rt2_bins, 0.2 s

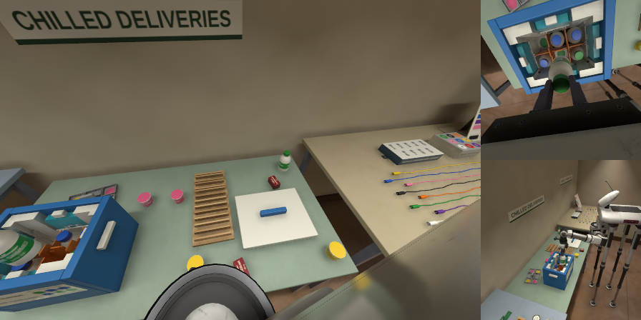R 574 419 322, 0 1 -100, -23 -97 -1, 31. Base. Camera 246 -32 659, 66 -28 -70, -39 -92 0

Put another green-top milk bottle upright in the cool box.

0 128 128 102 128 128 128 205 128 128 128
